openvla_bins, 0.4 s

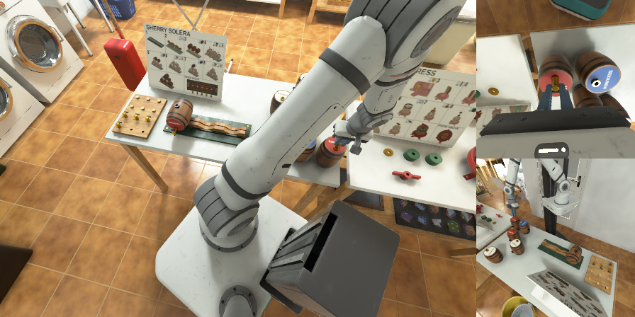R 383 -60 792, 4 31 95, -98 -19 10, 14. Base. Head -55 61. Camera 833, 0 -49 -87

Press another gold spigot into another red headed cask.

128 128 128 128 128 128 0 128 128 128 128 128
